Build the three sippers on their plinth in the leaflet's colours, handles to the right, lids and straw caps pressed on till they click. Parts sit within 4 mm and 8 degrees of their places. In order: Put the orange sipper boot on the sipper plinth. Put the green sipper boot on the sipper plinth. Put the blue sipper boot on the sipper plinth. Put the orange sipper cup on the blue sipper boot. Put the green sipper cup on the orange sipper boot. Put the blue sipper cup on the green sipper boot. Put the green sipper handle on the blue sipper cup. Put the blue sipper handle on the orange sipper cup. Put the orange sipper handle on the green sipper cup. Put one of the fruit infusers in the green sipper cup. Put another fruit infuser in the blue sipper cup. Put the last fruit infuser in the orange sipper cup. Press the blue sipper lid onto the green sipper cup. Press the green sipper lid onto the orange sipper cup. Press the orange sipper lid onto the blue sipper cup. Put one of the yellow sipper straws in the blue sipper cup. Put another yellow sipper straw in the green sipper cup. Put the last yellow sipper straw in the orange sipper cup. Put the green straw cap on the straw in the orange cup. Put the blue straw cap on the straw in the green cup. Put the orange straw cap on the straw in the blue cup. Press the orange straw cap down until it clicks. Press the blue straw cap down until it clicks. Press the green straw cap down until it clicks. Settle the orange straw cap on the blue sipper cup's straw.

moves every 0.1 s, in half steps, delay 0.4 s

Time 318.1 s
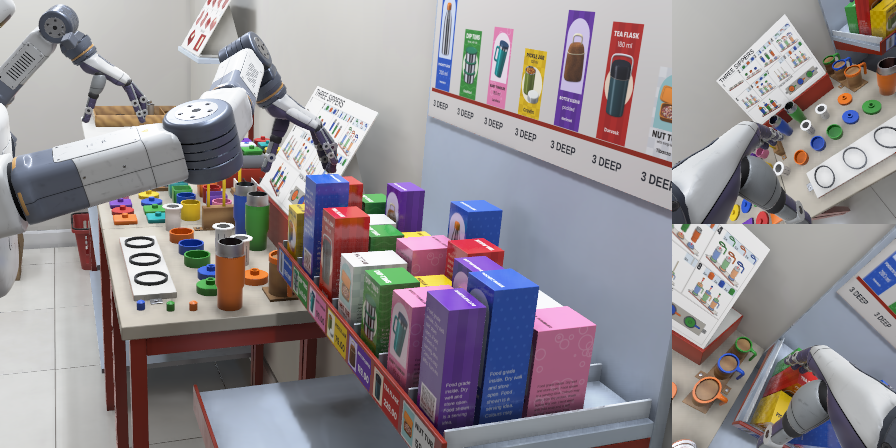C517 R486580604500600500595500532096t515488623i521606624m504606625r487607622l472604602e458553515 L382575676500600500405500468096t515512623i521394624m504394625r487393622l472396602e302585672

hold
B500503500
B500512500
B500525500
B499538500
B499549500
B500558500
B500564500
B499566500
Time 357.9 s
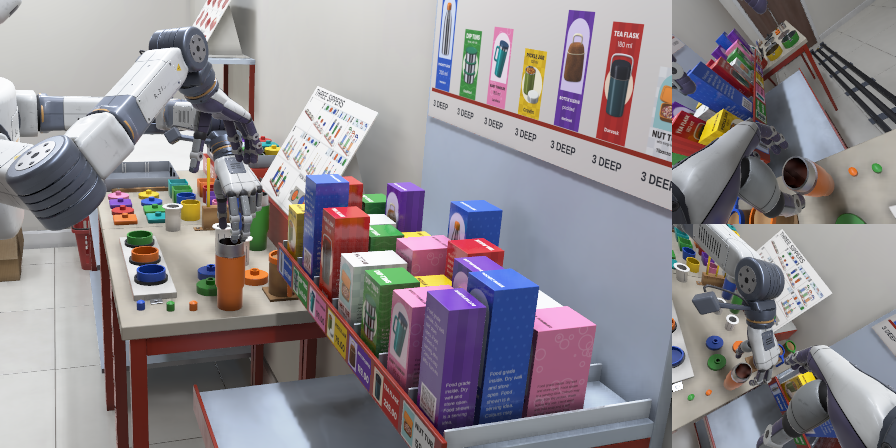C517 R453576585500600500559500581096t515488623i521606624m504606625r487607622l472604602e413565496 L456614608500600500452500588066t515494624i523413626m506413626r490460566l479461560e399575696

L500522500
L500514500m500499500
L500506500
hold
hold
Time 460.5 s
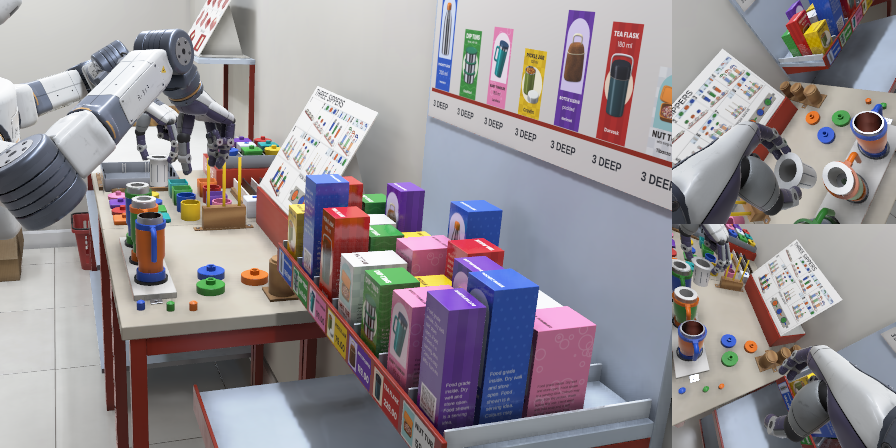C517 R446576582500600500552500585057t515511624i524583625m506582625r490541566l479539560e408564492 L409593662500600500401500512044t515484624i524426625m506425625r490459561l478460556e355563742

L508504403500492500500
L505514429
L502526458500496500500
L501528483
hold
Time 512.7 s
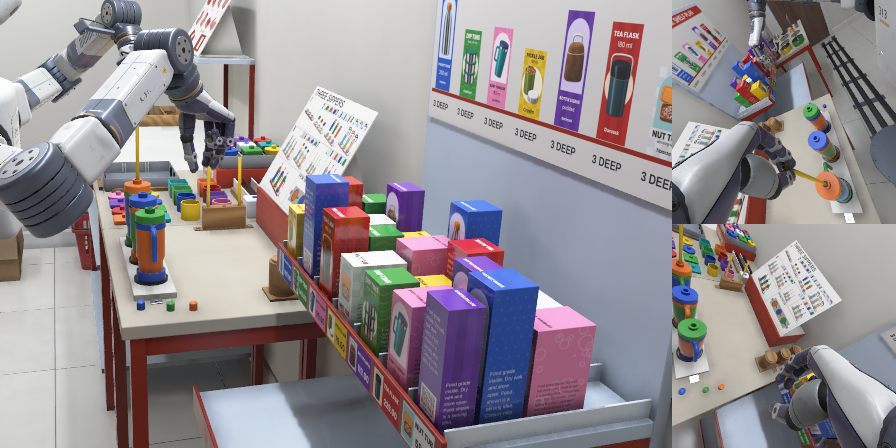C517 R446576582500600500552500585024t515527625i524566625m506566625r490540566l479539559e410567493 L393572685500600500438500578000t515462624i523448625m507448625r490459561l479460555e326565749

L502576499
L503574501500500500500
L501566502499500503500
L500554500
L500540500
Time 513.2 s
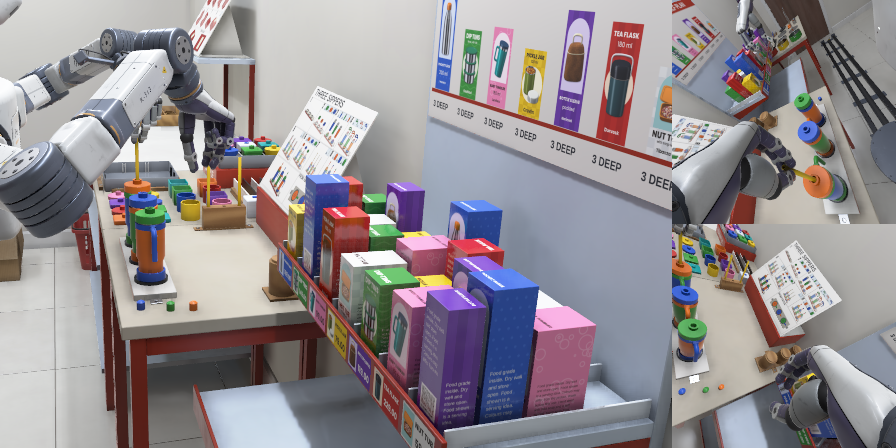C517 R446576582500600500552500585024t515527625i524566625m506566625r490540566l479539559e410567493 L392588685501600499438502578000t515462624i523448625m507448625r490459561l479460555e317571750

L500528500
L500518500
L500514500
hold
hold
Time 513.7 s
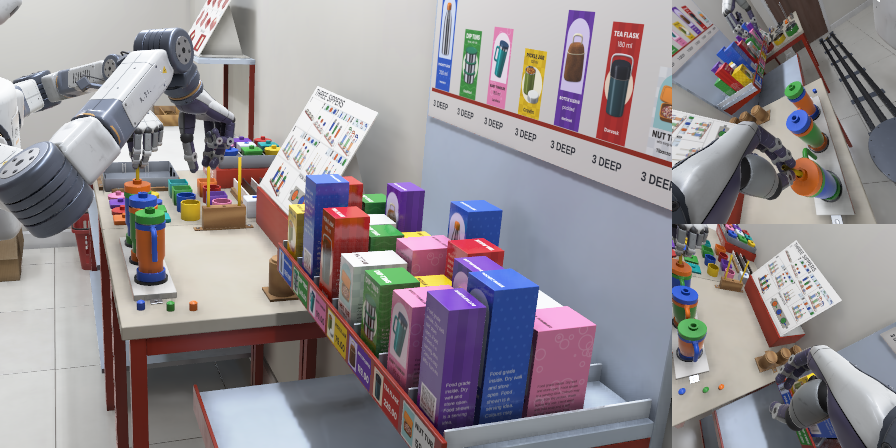C517 R446576582500600500552500585024t515527625i524566625m506566625r490540566l479539559e410567493 L392603686500600499438501578000t515462624i523448625m507448625r490459561l479460555e313574750

hold
Lt500498499i500501500
Lt500499500i500501500m500501500
Lt500502500i500498500m500498500
Lt500504500i500495500m500495500
Lt500507500i500489500m500489500r500500501l500500501
Li500491500r500500502l500501502
Lt500502500i500496500m500495500l500501503
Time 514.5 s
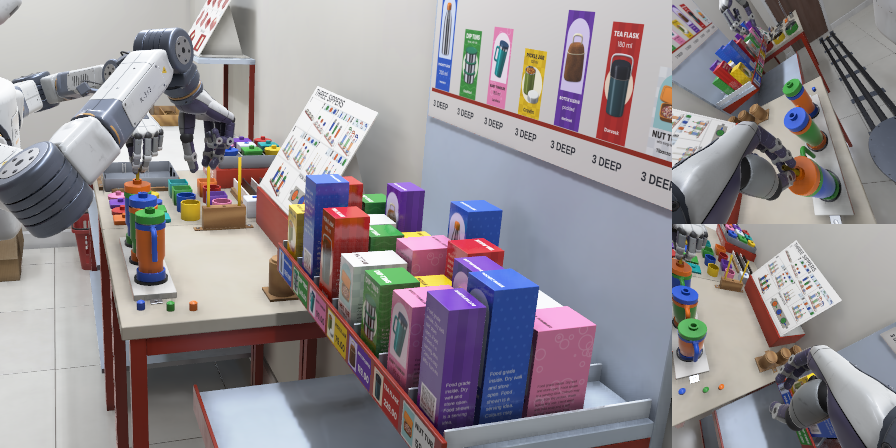C517 R446576582500600500552500585024t515527625i524566625m506566625r490540566l479539559e410567493 L392604686500600499438501578001t515463624i524447626m507447626r490459561l479460555e312575750

Lr500500502
Lm500501500r500500502l500500502
Lr500500502
Lr500500502
Ll501500501
hold
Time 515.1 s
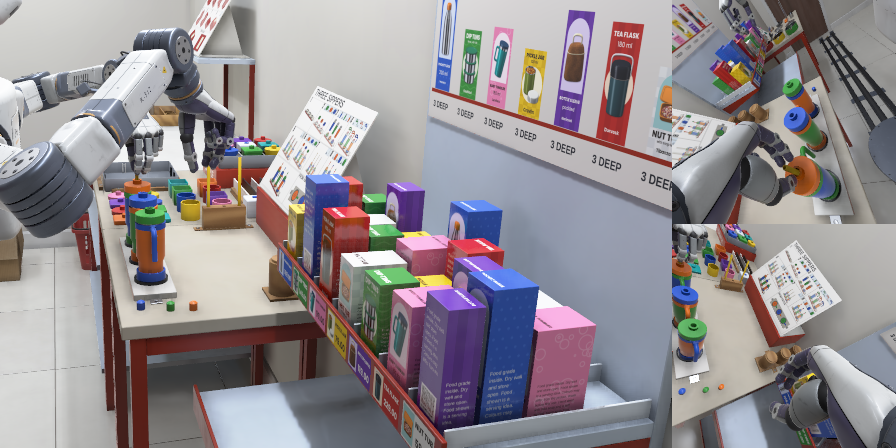C517 R446576582500600500552500585024t515527625i524566625m506566625r490540566l479539559e410567493 L392604686500600499438501578016t515469624i524438625m507438625r490459564l478461559e312575750

L500496500
L500472500
L502444503500498500500
L513430518500494500500e519482500
L528434537500490500500e521482499
L544462560501486502500e519488500
L556490576501484502500
L566508586500482500500
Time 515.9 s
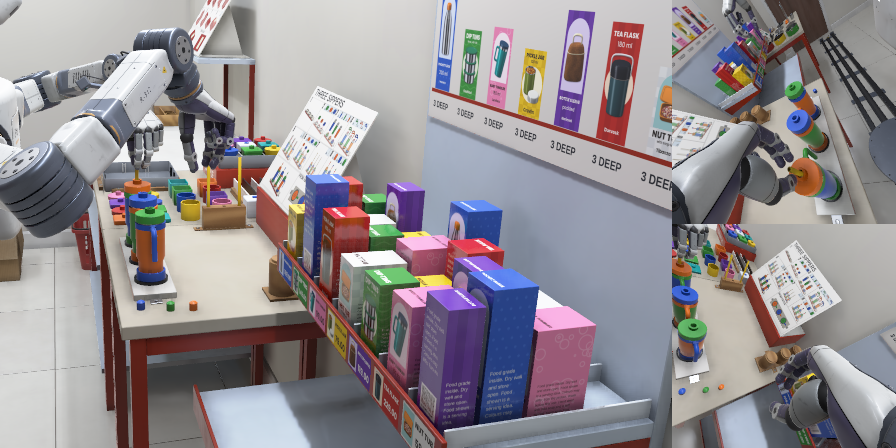C517 R446576582500600500552500585024t515527625i524566625m506566625r490540566l479539559e410567493 L392599686500600499438501578015t515469624i524438625m507438625r490459566l479461560e314574750

L566512591502482499500
L565512589502482499500
L565512589503482501500
L566512586502480499500
L564512585502482499500
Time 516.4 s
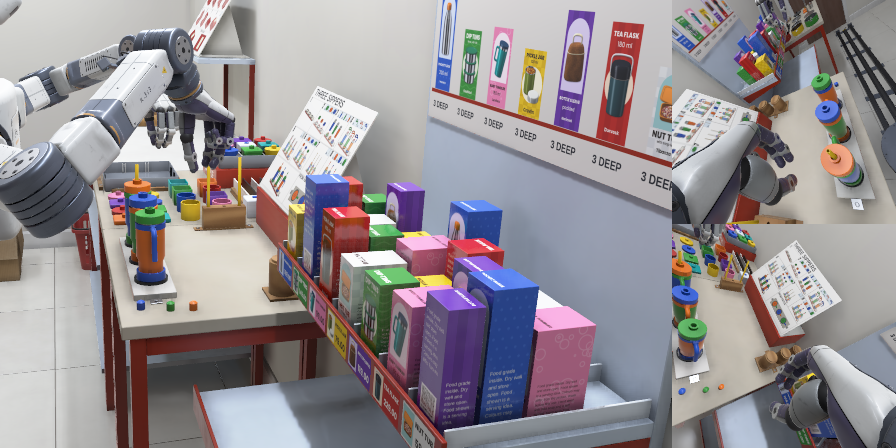C517 R446576582500600500552500585024t515527625i524566625m506566625r490540566l479539559e410567493 L403591700500600499429501570015t515469624i524438625m507438625r490459566l479461560e318572750

L556516576502484499500
L546522563502486499500
L530530540502490499500e512504500
L514534519502492499500e501502502
L503526505
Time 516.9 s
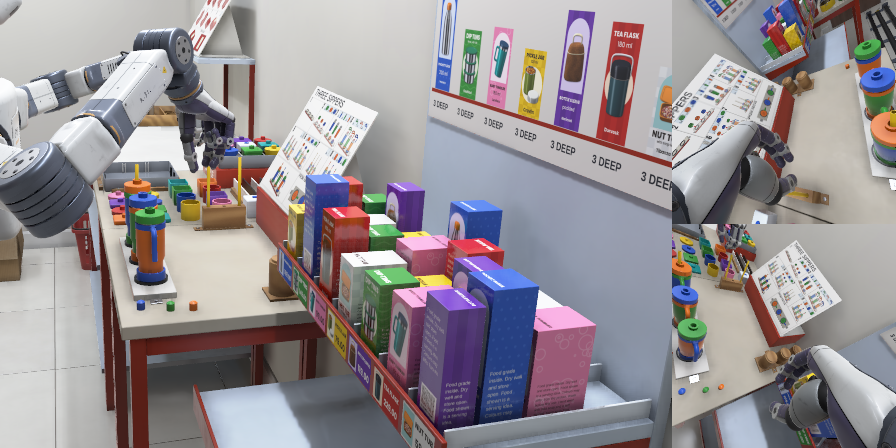C517 R446576582500600500552500585024t515527625i524566625m506566625r490540566l479539559e410567493 L419594721500600499419500559015t515469624i524438625m507438625r490459566l479461560e325573750

L500512500
L500502500500500500500
hold
hold
L500508500
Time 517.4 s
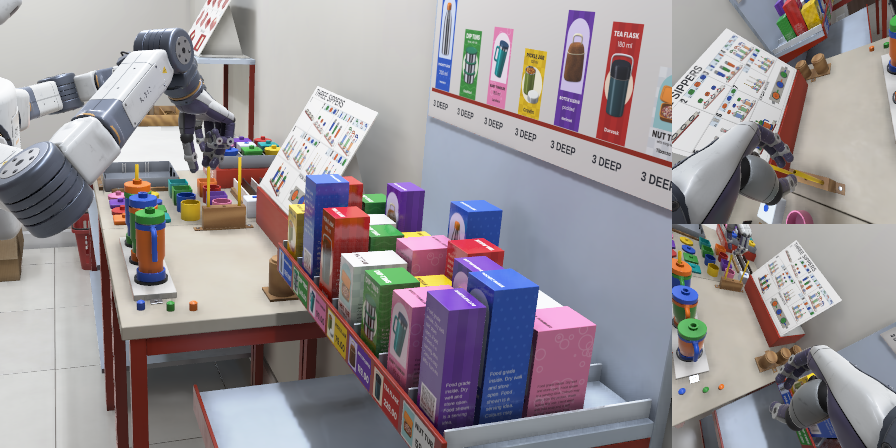C517 R446576582500600500552500585024t515527625i524566625m506566625r490540566l479539559e410567493 L425601731500600500415500552015t515469624i524438625m507438625r490459566l479461560e328575750

L498518501
L499528503
L499528503
L498526501
L500524500
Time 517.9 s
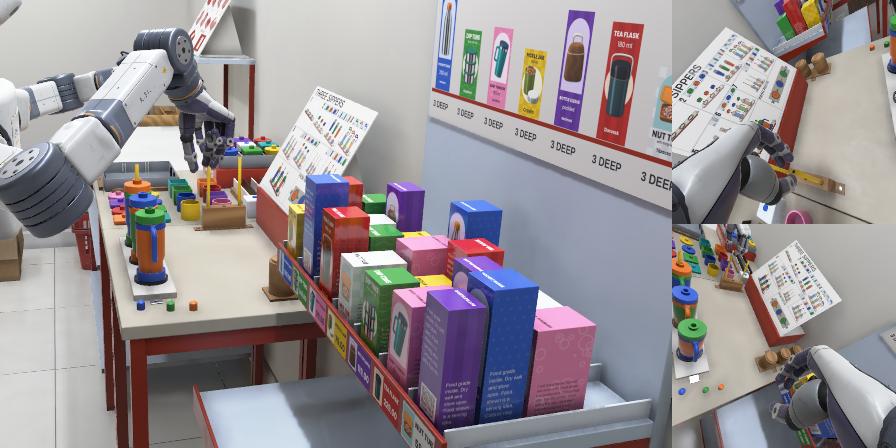C517 R446576582500600500552500585024t515527625i524566625m506566625r490540566l479539559e410567493 L425601731500600500415500552015t515469624i524438625m507438625r490459566l479461560e328575750

L500514500
hold
hold
Lt500496500i500505500m500505500
hold
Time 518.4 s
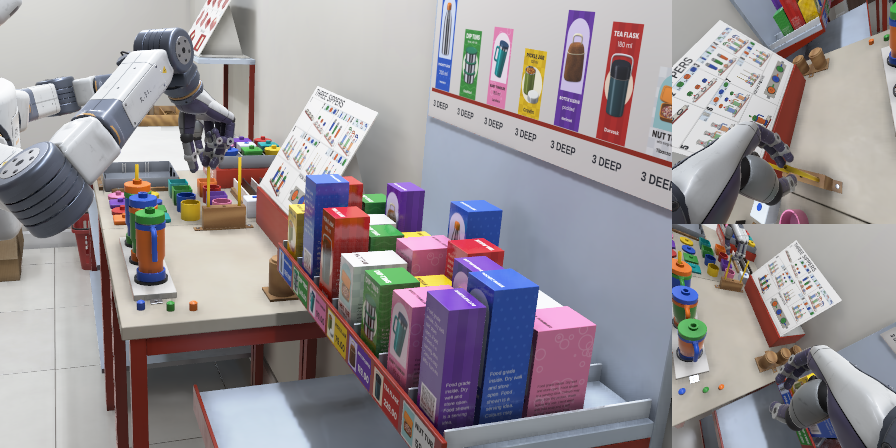C517 R446576582500600500552500585024t515527625i524566625m506566625r490540566l479539559e410567493 L425608731500600500415500552015t515469624i524438625m507438625r490459566l479461560e327576750

Lt500496500i500506500m500506500
Lt500496500i500506500m500506500
Lt500496500i500506500m500506500
Lt500496500
Lt500499499m499502499
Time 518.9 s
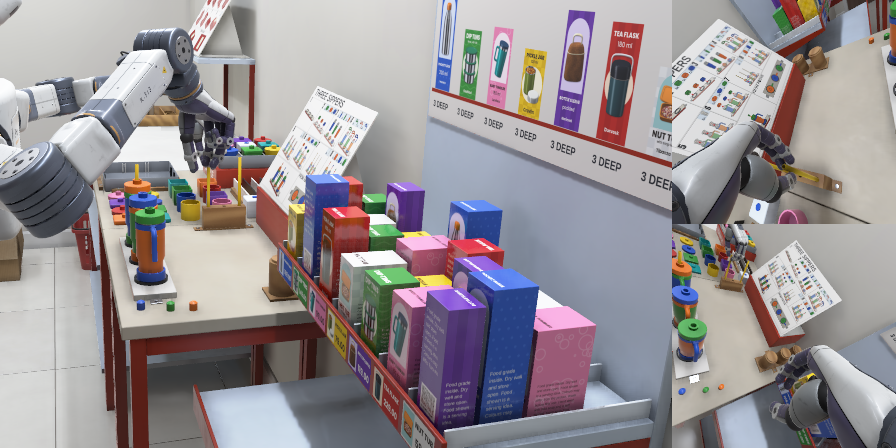C517 R446576582500600500552500585024t515527625i524566625m506566625r490540566l479539559e410567493 L425608731500600500415500552008t515465624i524443626m507442626r490459566l479461560e326577750

Lt500496498i499502498m499502498r500500498l500500498
L500496500r500500497
L500470500t501494499i499503499m500502500l500500497
L500440496m500502500r500500497
L492422476500504500500i499504499l500499498
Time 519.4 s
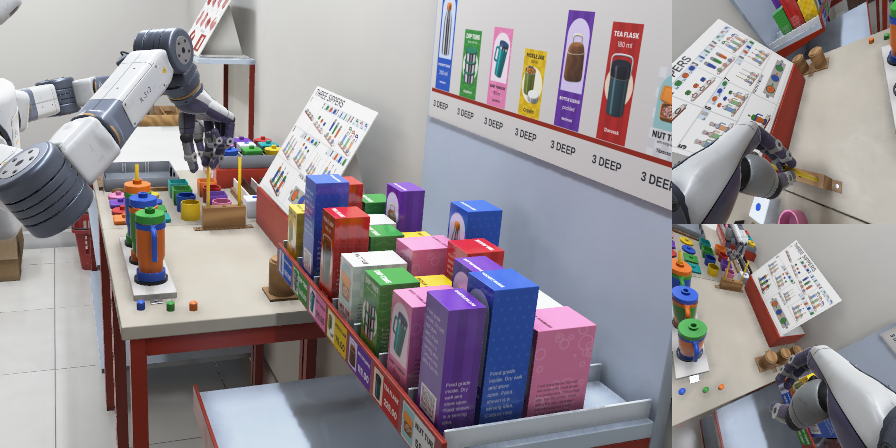C517 R446576582500600500552500585024t515527625i524566625m506566625r490540566l479539559e410567493 L425608731500600500415500552000t515463624i524448626m506448626r490459566l479461560e326577750

L485422453500506500500t500496499
L477432425500510500500e506478499
L471442408500512500500e506476499
L466450401501514502500
L465450399500514500500
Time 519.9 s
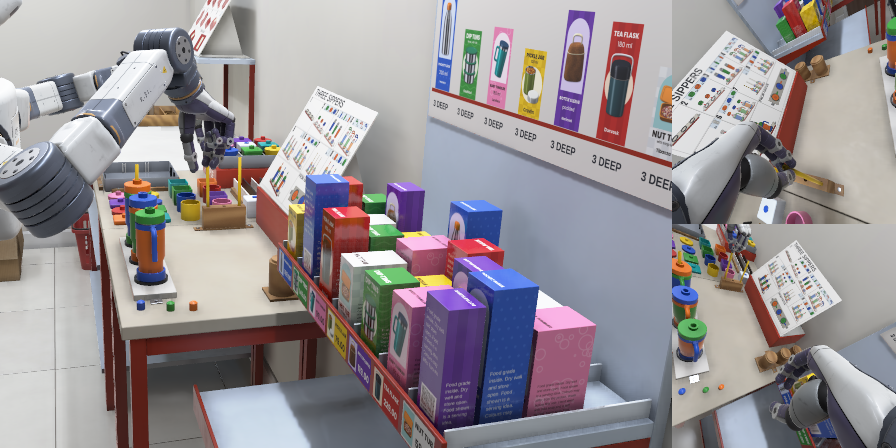C517 R446576582500600500552500585024t515527625i524566625m506566625r490540566l479539559e410567493 L424598728500600500415500553000t515462624i524448626m506449626r490459561l479460556e328575750

L468450400498514501500
L467450398498514501500
L467450398498514501500
L467450398500514500500
L468448400500514500500e544466487
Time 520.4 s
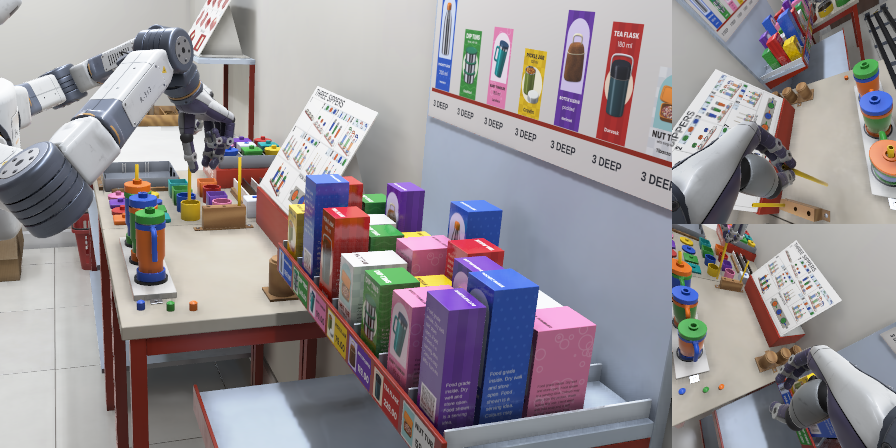C517 R446576582500600500552500585024t515527625i524566625m506566625r490540566l479539559e410567493 L417584706501600501421500561000t515462624i524448626m506449626r490459561l478460556e330570749

L468450400500514500500e548458482
L466452401498514501500
L468454402498514501500
L471460412498512501500
L475472426500510500500
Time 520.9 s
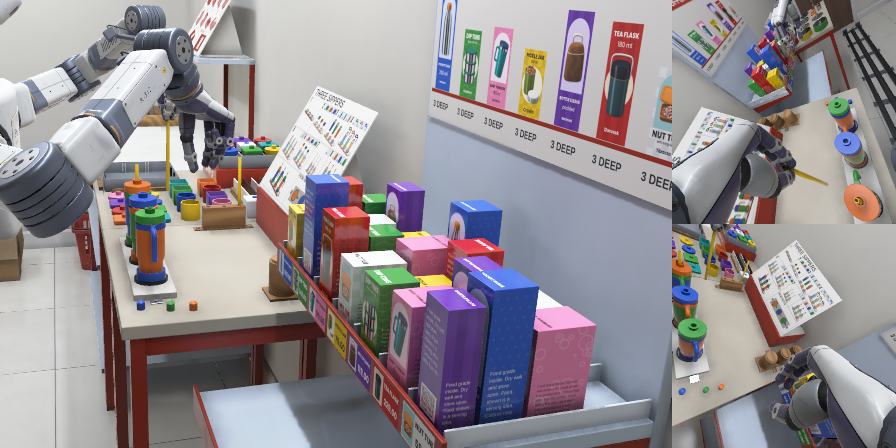C517 R446576582500600500552500585024t515527625i524566625m506566625r490540566l479539559e410567493 L408570679500600501430500571000t515462624i524448626m506449626r490459561l478460556e341562746

L483496450500508500500
L489516471
L496518490498502501500
L499510498
hold
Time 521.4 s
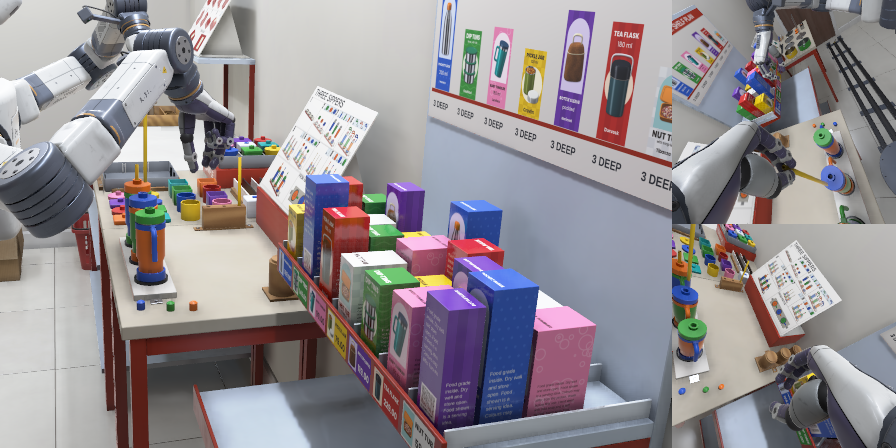C517 R446576582500600500552500585024t515527625i524566625m506566625r490540566l479539559e410567493 L402562660500600501436499577000t515462624i524448626m506449626r490459561l478460556e351555742

hold
L506502494
L511504491
L509506492
L505508497
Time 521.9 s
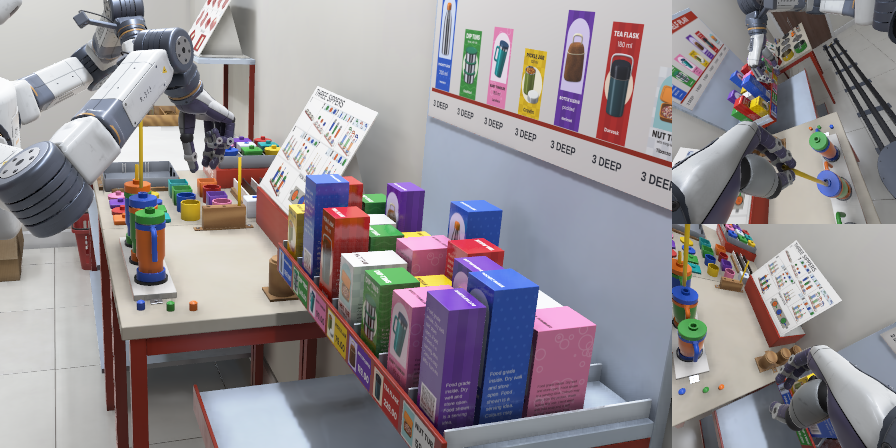C517 R446576582500600500552500585024t515527625i524566625m506566625r490540566l479539559e410567493 L401565658500600500437500578000t515462624i524448626m506449626r490459561l478460556e352555741

L500508500
L498510501499500498500
L500510500
L500510500
L500510500
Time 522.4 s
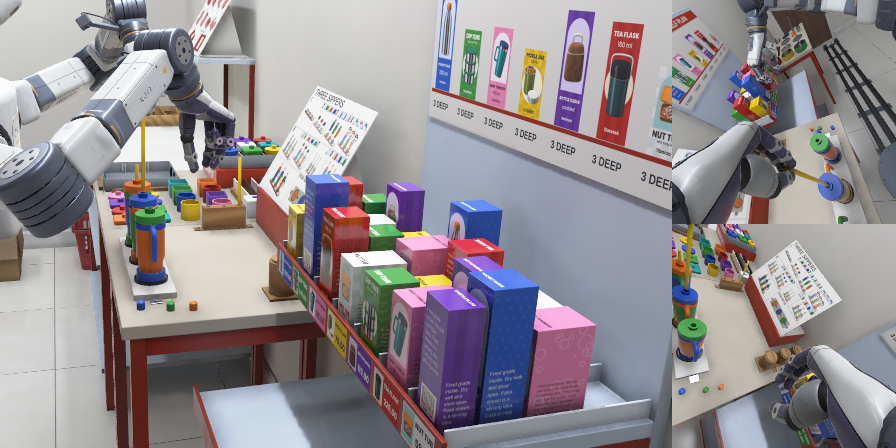C517 R446576582500600500552500585024t515527625i524566625m506566625r490540566l479539559e410567493 L403566657500600500437500578000t515462624i524448626m506449626r490459561l478460556e354555741

L500512500e494500501
hold
hold
hold
L500494500
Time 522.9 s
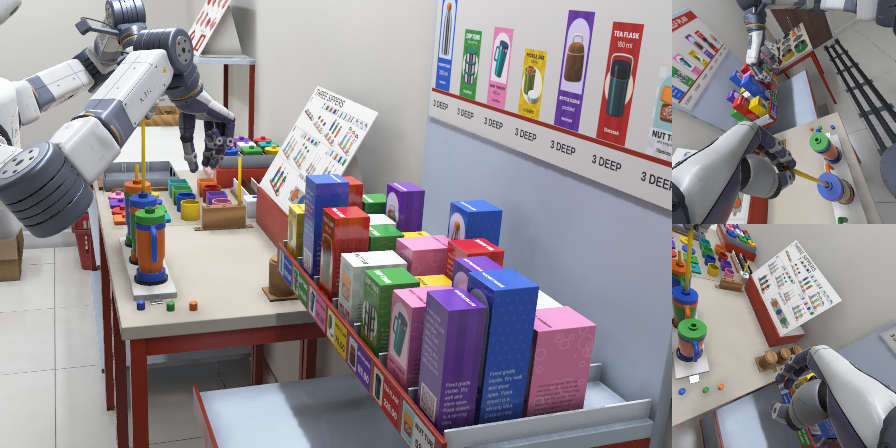C517 R446576582500600500552500585024t515527625i524566625m506566625r490540566l479539559e410567493 L403568657501600500437501578000t515462624i524448625m506449625r490459561l478460556e353557741

L500484500
L500478500
L500478500
L500486500
hold
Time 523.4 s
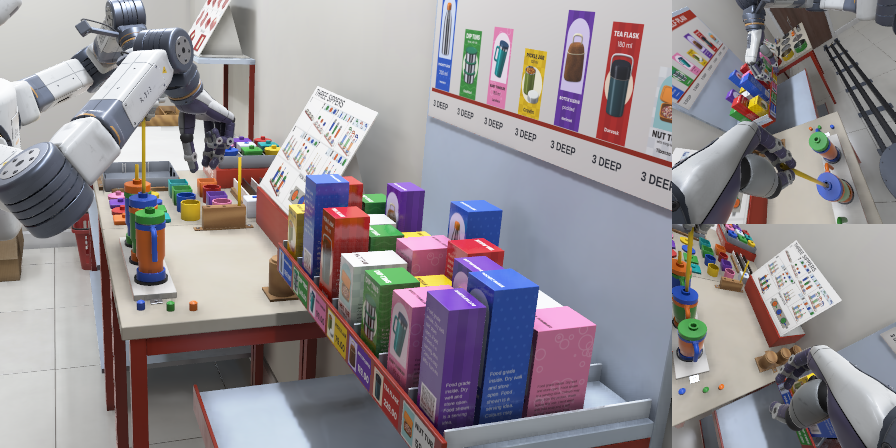C517 R446576582500600500552500585024t515527625i524566625m506566625r490540566l479539559e410567493 L403568657500600500437500578000t515461624i524448625m506450625r490459561l478460556e353556741

hold
hold
L500502493501500502500
L499504487
L500512488
L501518494
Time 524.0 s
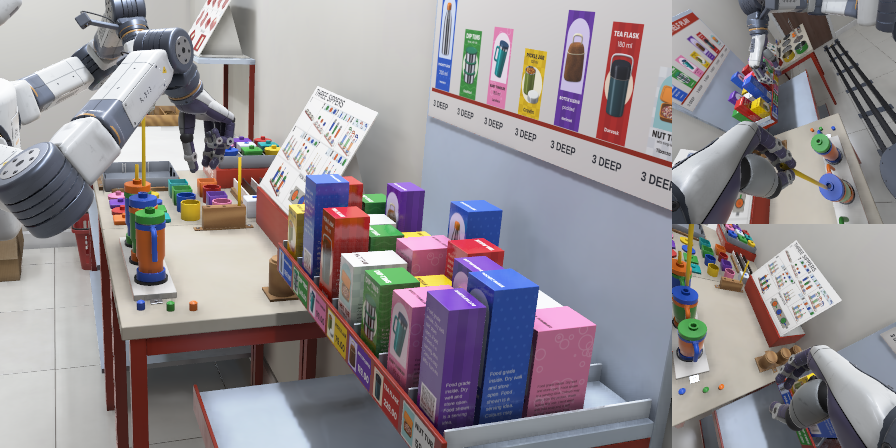C517 R446576582500600500552500585024t515527625i524566625m506566625r490540566l479539559e410567493 L403565657500600500437501578000t515461624i524448625m506450625r490459561l478460556e353555740

L500518500
L501512502
L500510500
L500510500
L500512500
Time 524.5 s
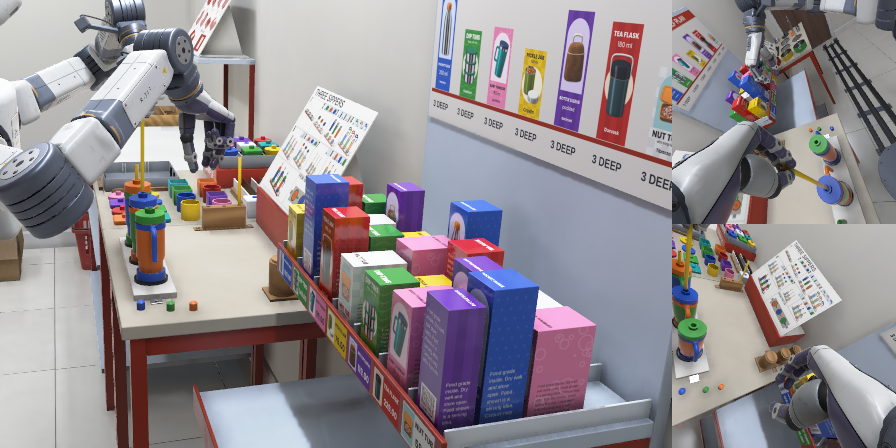C517 R446576582500600500552500585024t515527625i524566625m506566625r490540566l479539559e410567493 L403567655500600500437500578000t515461624i524448625m506450625r490459561l478460556e355555740

L499512503
hold
hold
hold
hold
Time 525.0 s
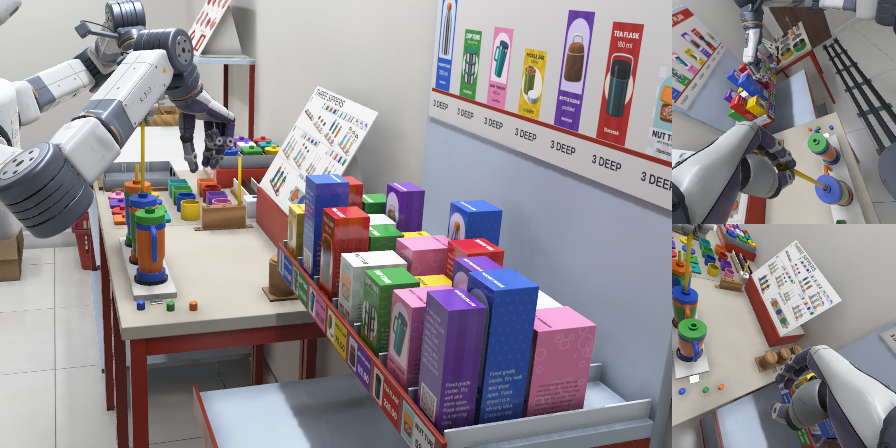C517 R446576582500600500552500585024t515527625i524566625m506566625r490540566l479539559e410567493 L403570655500600500437500578000t515461624i524448625m506450625r490459561l478460556e354556741

L498522504496500498500
L494544509493500497500
L492562514492500495500
L492566514492500495500e457540522
L495570508e462534519
L497574502497500499500
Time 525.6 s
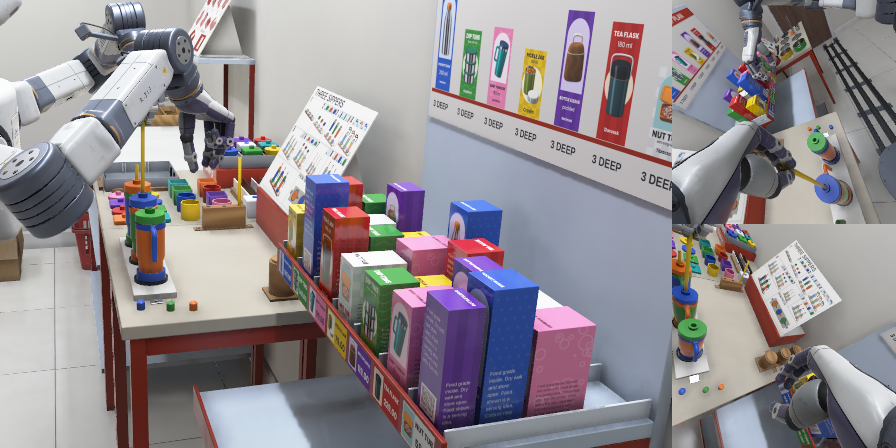C517 R446576582500600500552500585024t515527625i524566625m506566625r490540566l479539559e410567493 L403572655500600500437500578000t515461624i524448625m506450625r490459561l478460556e353558741

L500576500
L501572502498500501500
L502566503
L499556503497500499500
L498542501
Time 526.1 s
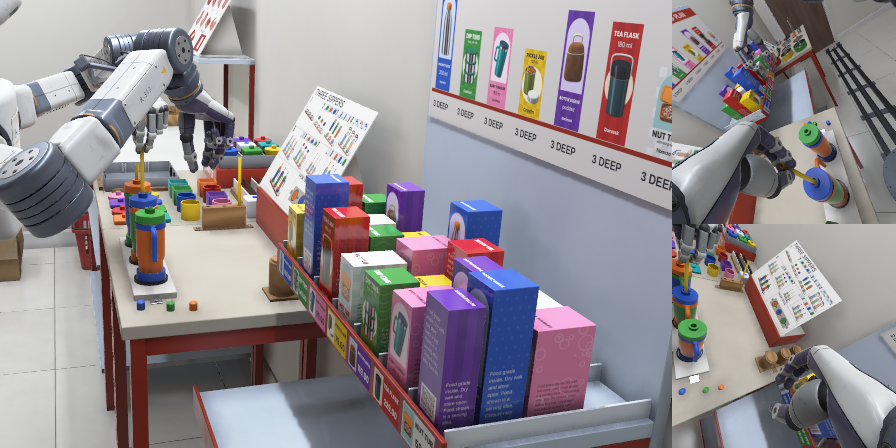C517 R446576582500600500552500585024t515527625i524566625m506566625r490540566l479539559e410567493 L401588658503600495437506578000t515461624i524448625m506450625r490459561l478460556e345567746

L500528500
L502518499
L502512499
L500506500
hold
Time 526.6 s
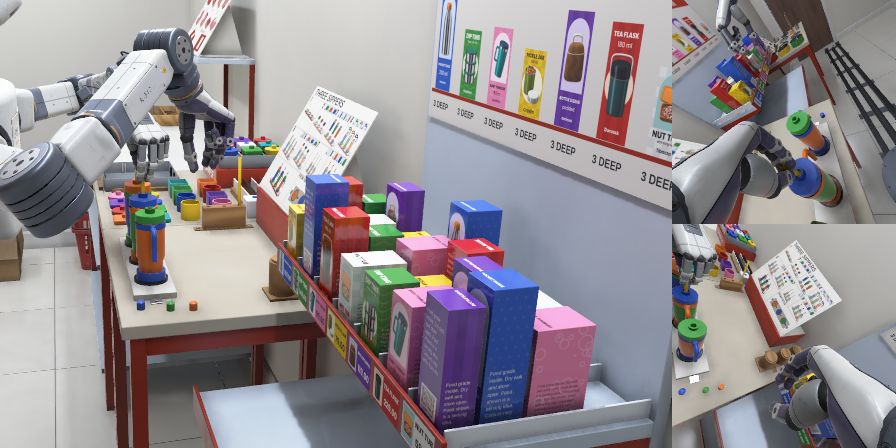C517 R446576582500600500552500585024t515527625i524566625m506566625r490540566l479539559e410567493 L401603658502600493437507578000t515461624i524448625m506450625r490459561l478460556e341574747

hold
L500504500
hold
Lt501498499i500502499
Lt501501500i500497500m500495500r500500502l500501501
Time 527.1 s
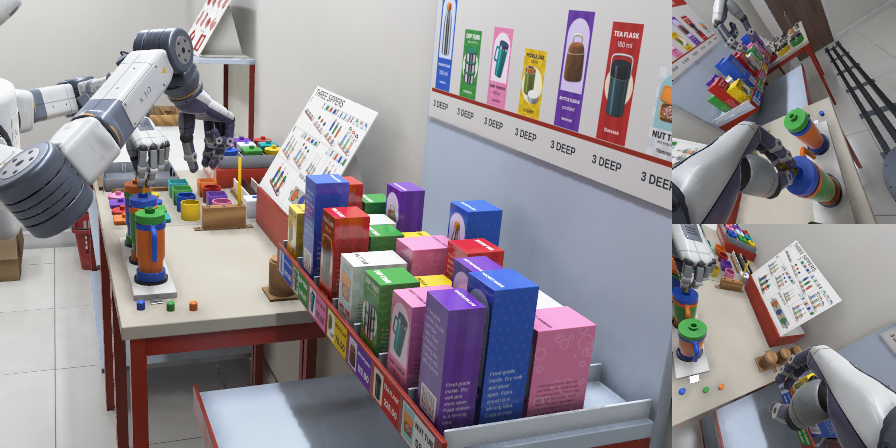C517 R446576582500600500552500585024t515527625i524566625m506566625r490540566l479539559e410567493 L402605658503600493437507578000t515461624i524448625m506450625r490459561l478460556e341576747

Lt500505500i501492500m500490500l501501503
Lt500507501i501491501m500489501l501501503
Li500492500m501490501r500500502
Lt500503500i499496500m500496500r500500502l500500502
Lm500499500r500500502
Lr500500502
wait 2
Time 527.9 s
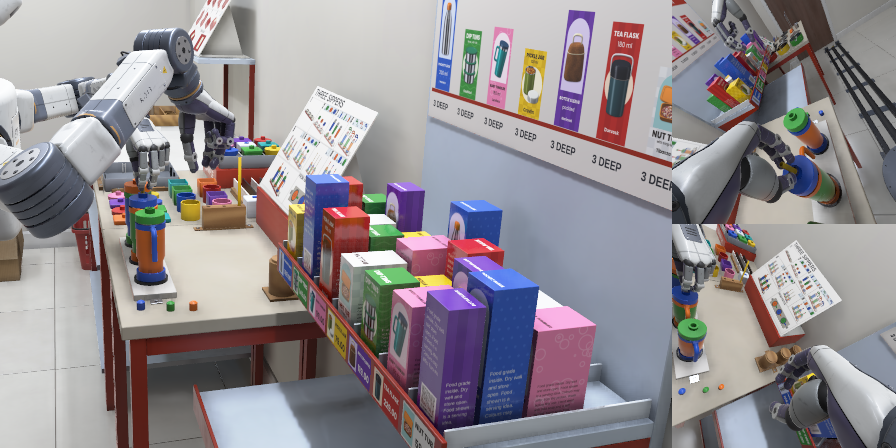C517 R446576582500600500552500585024t515527625i524566625m506566625r490540566l479539559e410567493 L402606658503600493438507578013t515467625i525439626m506439625r490459564l479461558e341576747

L500468500
L502436503
L511418517500490500500e503462498
L520428537501480502500e491462501
L535454563501468502500
L546484585502462503500
